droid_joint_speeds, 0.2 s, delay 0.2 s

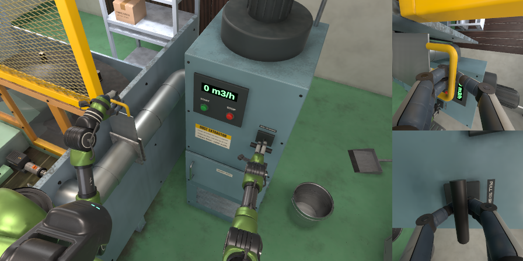R joints -8 41 41 -3 -37 5, 901 -117 1053, 99 8 -10, 10 -1 99, 0, tips 0 -4 143, 12 2 144, -12 16 146. L joints 29 14 131 -147 46 -21, 628 414 1361, 89 10 -45, 45 0 89, 0, tips 0 -4 141, 12 -8 146, -12 -6 146. Torso joints 753. Camera 32 -167 2118, 59 26 -76, 42 -91 2

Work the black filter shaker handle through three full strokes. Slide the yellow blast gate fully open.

[0.00, 0.00, 0.00, 0.00, 0.00, 0.00, 1.00, 0.000, 0.000, 0.000, 0.000, 0.000, 0.000, 0.000, 0.000, 0.000, 0.00, 0.00, 0.00, 0.00, 0.00, 0.00, 1.00, 0.000, 0.000, 0.000, 0.000, 0.000, 0.000, 0.000, 0.000, 0.000, 0.000]
